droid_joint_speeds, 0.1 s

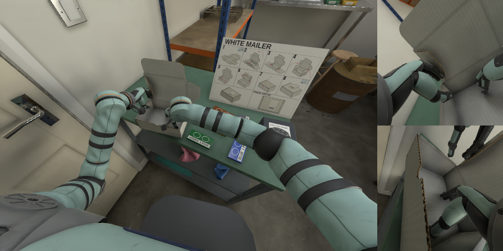R joints 76 4 -66 71 58 -71 61, 488 194 13, 3 2 -100, 73 68 3, 81, tips 13 -10 102, 18 89 104, 3 91 105. L joints 19 28 8 126 50 -93 51, 513 297 108, 38 -13 -92, -92 -11 -37, 38, tips 13 -13 104, 17 -62 105, 4 -66 105. Torso joints 236. Base. Camera 135 18 502, 57 15 -81, 21 -98 -3

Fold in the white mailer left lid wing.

[0.00, 0.00, 0.00, 0.00, 0.00, 0.00, 0.00, 0.10, 0.000, 0.000, 0.000, 0.000, 0.000, 0.000, 0.000, 0.000, 0.000, 0.12, -0.04, -0.26, -0.18, -0.40, 0.37, -0.27, 0.53, 0.000, 0.000, 0.000, 0.000, 0.000, 0.000, 0.000, 0.000, 0.000, 0.000, 0.000, 0.000, 0.00]
